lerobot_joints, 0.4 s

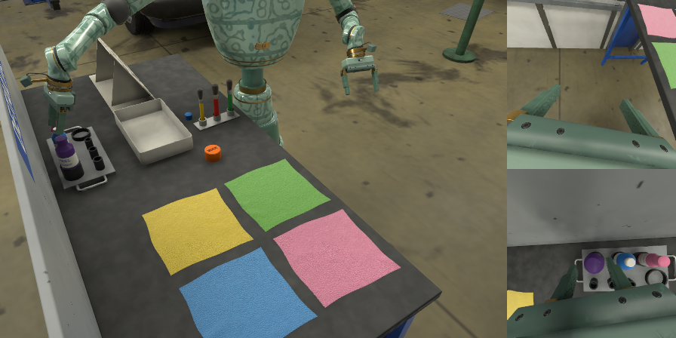R joints 50 64 -44 42 81 -76 61, 435 -741 212, 17 -33 -93, -90 -44 -1, 52. L joints -17 38 -4 127 37 -73 48, 381 328 158, 64 0 -77, 0 -100 0, 110. Torso joints 480. Base. Camera 1547 -421 885, -73 20 -65, 26 96 0
{"right_j1.pos": 50.1, "right_j2.pos": 64.2, "right_j3.pos": -44.1, "right_j4.pos": 42.2, "right_j5.pos": 81.0, "right_j6.pos": -75.8, "right_j7.pos": 61.3, "right_grip.pos": 48, "left_j1.pos": -17.4, "left_j2.pos": 38.1, "left_j3.pos": -3.7, "left_j4.pos": 126.7, "left_j5.pos": 37.3, "left_j6.pos": -73.4, "left_j7.pos": 48.1, "left_grip.pos": 100, "t1.pos": 480.2, "forward.pos": 0.0, "left.pos": 0.0, "turn_left.pos": 0.0}

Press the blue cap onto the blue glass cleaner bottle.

{"right_j1.pos": 45.4, "right_j2.pos": 68.2, "right_j3.pos": -44.4, "right_j4.pos": 51.2, "right_j5.pos": 82.7, "right_j6.pos": -76.3, "right_j7.pos": 67.5, "right_grip.pos": 48, "left_j1.pos": -17.5, "left_j2.pos": 38.2, "left_j3.pos": -3.6, "left_j4.pos": 127.0, "left_j5.pos": 37.3, "left_j6.pos": -73.4, "left_j7.pos": 48.2, "left_grip.pos": 100, "t1.pos": 480.0, "forward.pos": 0.0, "left.pos": 0.0, "turn_left.pos": 0.0}
